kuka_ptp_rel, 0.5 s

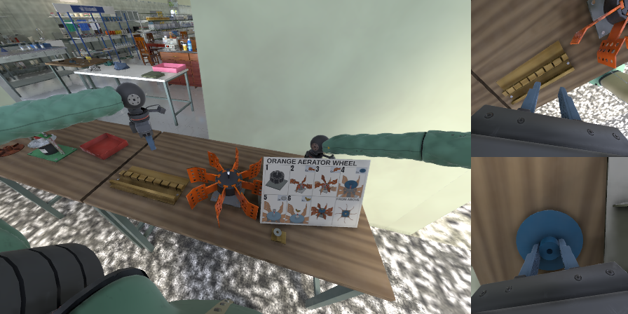R joints 93 33 -122 86 -85 59 -54, 856 -198 23, 1 0 -100, -97 -25 0, 36. L joints 119 88 -117 123 92 -91 -10, 567 531 283, -1 0 -100, -70 -71 1, 36. Torso joints 730. Base. Camera 143 28 697, 72 21 -66, 28 -96 0

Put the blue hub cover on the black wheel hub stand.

R: PTP_REL {A1 3.40, A2 0.45, A3 1.16, A4 3.71, A5 0.95, A6 3.14, A7 -0.05}
R: GRIP(0.5)
L: PTP_REL {A1 -0.05, A2 0.13, A3 -0.02, A4 0.03, A5 -0.10, A6 0.06, A7 -0.08}
SET_torso({t1 0.9})
